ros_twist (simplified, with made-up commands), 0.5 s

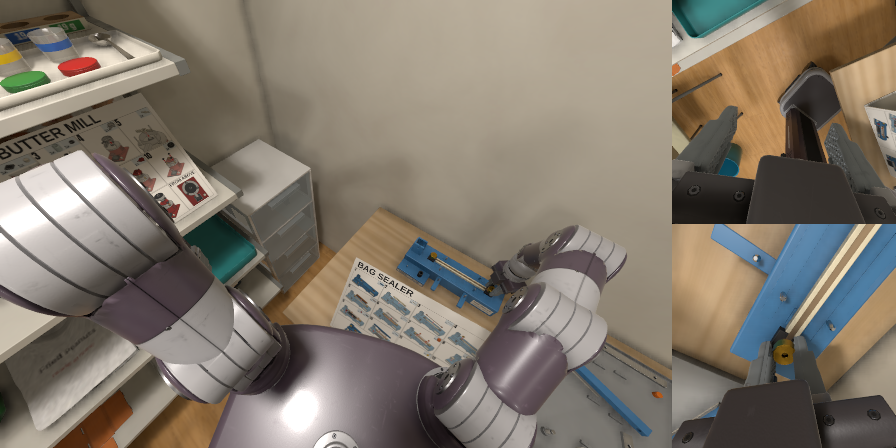R 460 -442 93, 0 0 -100, 96 27 0, 22. L 172 411 391, 0 1 -100, 48 -88 0, 94. Base. Camera 14 16 906, 59 13 -80, 22 -97 0

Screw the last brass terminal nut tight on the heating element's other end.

right_twist: {linear: {x: 0.001, y: 0.002, z: 0.000}, angular: {x: 0.00, y: 0.00, z: -2.18}}
right_gripper: {position: 0.000}
left_twist: {linear: {x: 0.000, y: 0.000, z: 0.000}, angular: {x: 0.00, y: 0.00, z: 0.00}}
left_gripper: {position: 0.094}
cmd_vel: {linear: {x: 0.000, y: 0.000}, angular: {z: 0.000}}
